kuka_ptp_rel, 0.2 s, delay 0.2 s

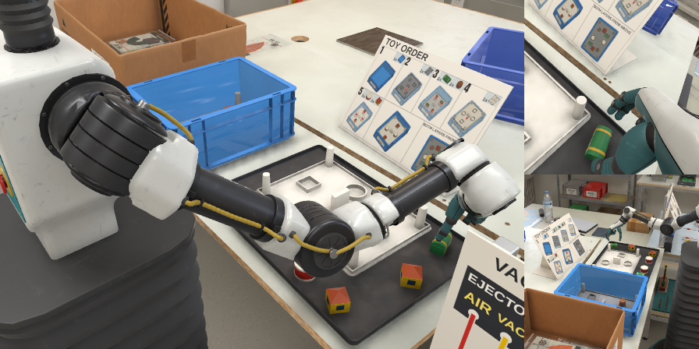R joints 43 20 60 43 -76 -21, 621 -324 73, -7 25 -96, 96 27 0, 67, tips 15 5 125, 24 88 125, 6 87 126, -10 40 66, -22 39 60. Torso joints 452. Base. Camera -156 -676 746, 51 64 -58, 78 -63 -1

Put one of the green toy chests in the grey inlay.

PTP_REL {A1 0.05, A2 0.07, A3 -0.05, A4 0.07, A5 -0.03, A6 -0.04}
GRIP(67.1)
